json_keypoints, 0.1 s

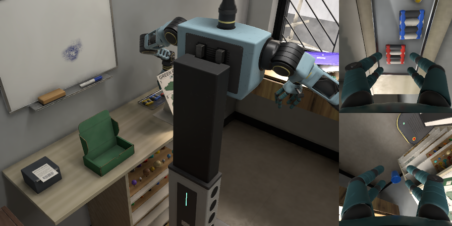R 412 -165 1051, 0 21 -98, -72 68 15, 45, tips 19 -31 131, 19 31 131, -19 30 131, -19 -31 131. L 387 554 904, 0 3 -100, -1 100 3, 56, tips 18 37 131, 19 -35 131, -19 -36 131, -19 36 131. Base. Camera -970 -547 1865, 65 52 -55, 62 -78 0
{"right": {"points": [411.9, -189.5, 1168.9, 435.1, -186.9, 1046.7, 388.1, -142.4, 1056.2], "thumb": [18.6, -30.9, 130.9], "index": [18.6, 30.8, 131.0], "middle": [-18.6, 30.2, 131.4], "ring": [-18.6, -30.7, 130.8]}, "left": {"points": [387.6, 549.4, 1024.0, 387.1, 591.5, 905.4, 387.7, 515.6, 902.8], "thumb": [18.3, 36.8, 130.9], "index": [18.6, -35.3, 130.7], "middle": [-18.6, -35.6, 130.8], "ring": [-18.6, 35.7, 131.1]}, "base": [0.0, 0.0, 0.000]}

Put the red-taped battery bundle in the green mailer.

{"right": {"points": [411.8, -189.7, 1168.9, 435.0, -186.9, 1046.7, 388.1, -142.6, 1056.2], "thumb": [18.5, -30.9, 131.1], "index": [18.6, 31.0, 131.0], "ring": [-18.6, -30.8, 130.8]}, "left": {"points": [383.9, 543.3, 1000.1, 383.9, 587.4, 883.4, 384.5, 519.2, 877.7], "thumb": [18.3, 34.6, 130.9], "index": [18.6, -32.9, 130.5], "middle": [-18.6, -33.1, 130.5], "ring": [-18.6, 33.1, 130.6]}}
